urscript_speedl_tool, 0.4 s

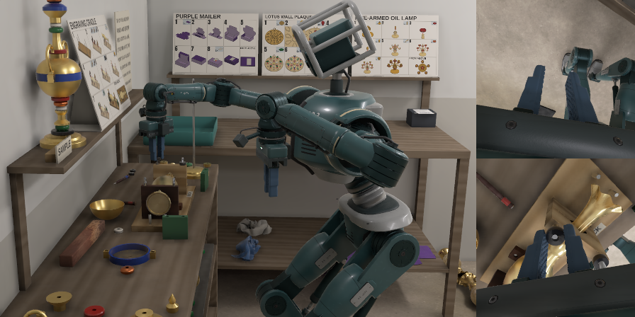R -260 521 2006, 0 100 0, 64 0 77, 21. L 84 468 1483, 1 100 0, -23 0 97, 26. Base. Camera 1420, 0 25 97, 100 -1 0

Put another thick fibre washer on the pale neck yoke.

speedl(in_tool([0.000, 0.000, 0.026, 0.00, 0.00, 0.00]), a=5) # right
rq_move(255) # right
speedl(in_tool([0.000, 0.000, 0.000, 0.00, 0.00, 0.00]), a=5) # left
rq_move(194) # left
set_base([0.000, 0.000, 0.000])
